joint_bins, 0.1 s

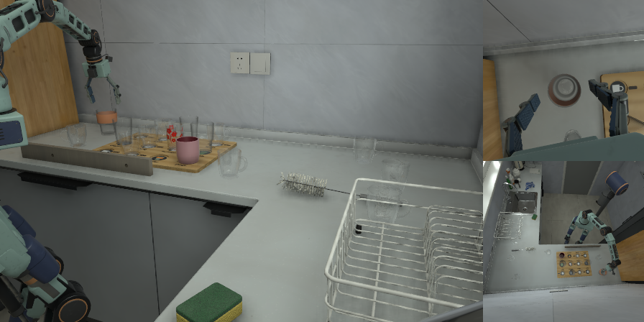R joints -48 64 -6 47 4 53 6, 558 532 155, 20 16 -97, 62 -78 0, 114. Torso joints 381. Base. Camera -111 -1201 447, 61 72 -31, 76 -65 -1

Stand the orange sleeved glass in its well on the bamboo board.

128 131 128 128 128 125 128 210 128 128 128 128
